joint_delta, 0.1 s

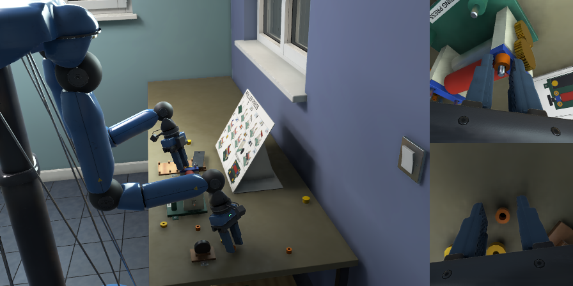R joints 13 -3 98 -15 -82 -129, 439 -361 24, 15 -30 -94, -90 -44 0, 37. L joints -16 0 112 15 -98 -43, 445 50 123, 16 -31 -94, 90 44 0, 22. Torso joints 726. Base. Camera -76 -1279 868, 41 81 -42, 89 -46 -3

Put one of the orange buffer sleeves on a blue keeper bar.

R499499492500508503500 L500500500500501500505 B500500500
